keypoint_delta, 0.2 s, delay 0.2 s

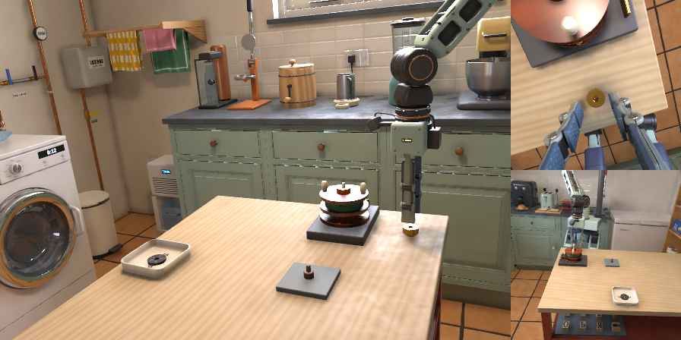R 282 370 843, 0 100 0, 49 0 87, 42. Base. Camera 431, -3 30 95, 100 9 0

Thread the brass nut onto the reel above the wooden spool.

R499531501500499499500499499 B500500500
